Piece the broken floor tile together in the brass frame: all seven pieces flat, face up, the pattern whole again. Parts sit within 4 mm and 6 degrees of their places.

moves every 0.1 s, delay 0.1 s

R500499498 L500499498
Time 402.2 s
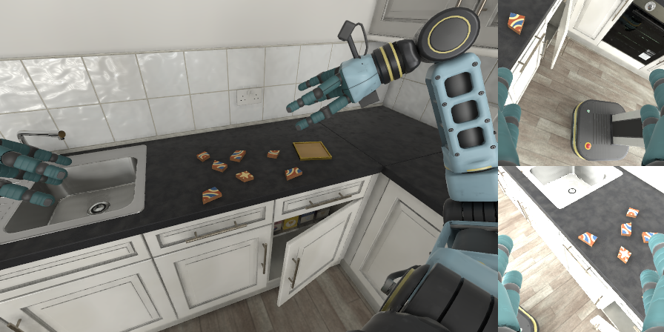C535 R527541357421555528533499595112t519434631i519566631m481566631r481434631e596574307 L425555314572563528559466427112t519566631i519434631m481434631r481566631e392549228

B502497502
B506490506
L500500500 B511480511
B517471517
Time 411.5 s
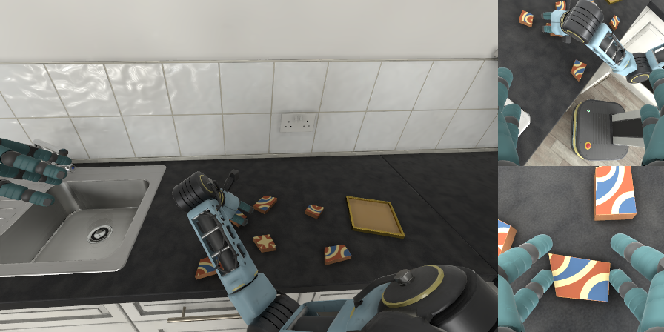C535 R494623366539577551579500439048t519468631i519532632m481534632r481466632e516616286 L427553317572563528559465427112t519566631i519434631m481434631r481566631e394548231

Rt500508498i500490497m500488497r500512497
Rt500513497i500481495m500479495r500521495
Rt500512497i500482495m500478495r500522495
Rt500495502i500506502m500496500r500504500
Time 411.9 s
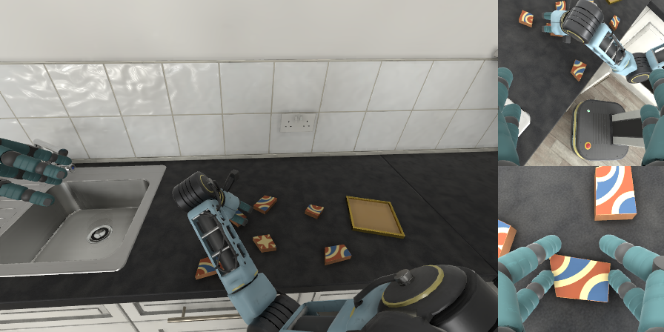C535 R494623366539577551579500439025t519478629i519520629m481533631r481467631e516616286 L427553317572563528559465427112t519566631i519434631m481434631r481566631e394548231

Rt500490502m500495500r500505500
Rt500491502r500506500
Rm500493499r500507499
Rm500492499r500508499
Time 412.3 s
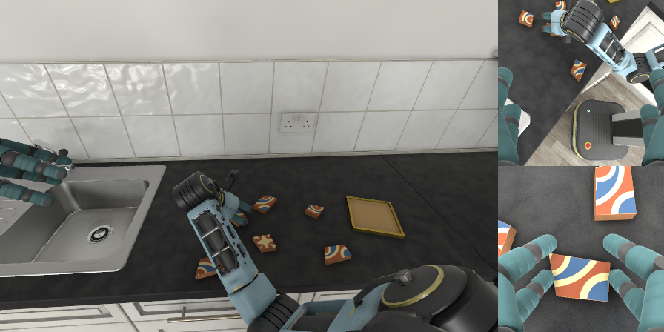C535 R494623367539577551579500439040t519471631i519528631m481534632r481466632e516616286 L427553317572563528559465427112t519566631i519434631m481434631r481566631e394548231

Ri500501500m500491499r500509499
R501498499t500498500i500503500m500493499r500507499
R501495499m500492499r500508499
R503487499500499500500t500498500
R507476500500497500500
R515469501500492500500m500491499r500509499
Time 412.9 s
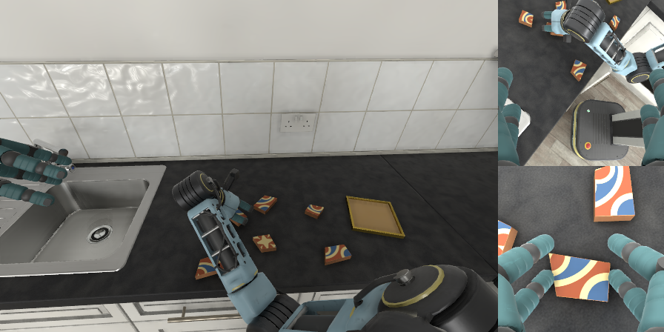C535 R494622366539577551580500439045t519469631i519531631m481533631r481467632e515616287 L427553317572563528559465427112t519566631i519434631m481434631r481566631e394548231

R526468501500486500500r500509498e507503502
R536475502500482500500m500490498r500510498e513508495
R542485502500479500500
R545493503500477499500r500510498
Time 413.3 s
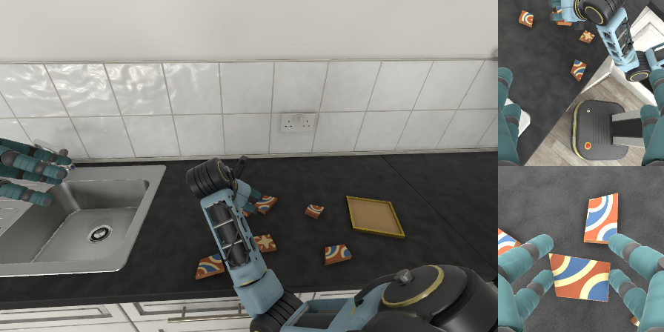C535 R499611367530577555587500452046t519469631i519531631m481533631r481467631e516616287 L425553316572563528559465427112t519566631i519434631m481434631r481566631e393547230

R545497503500476499500m500489498r500511498
R545498503500476499500
R545499502501477500500
R545499502501477500500m500488498r500512498
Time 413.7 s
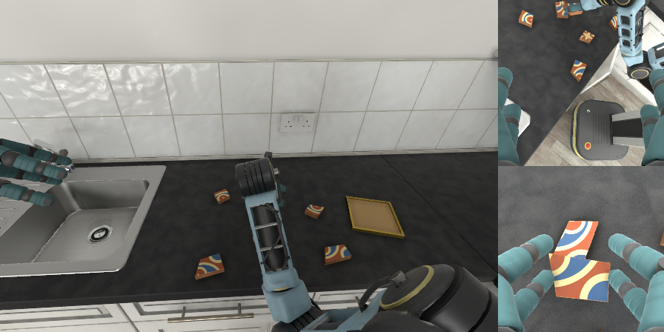C535 R515610369514578561597500477046t519469631i519531631m481533631r481467631e527622284 L427553317572563528559465427112t519566631i519434631m481434631r481566631e393548231

R544499502501477500500
R544499502500476499500e532504503
R544499502500476499500m500487498r500513498e537502506
R545498502500476500500e537500508
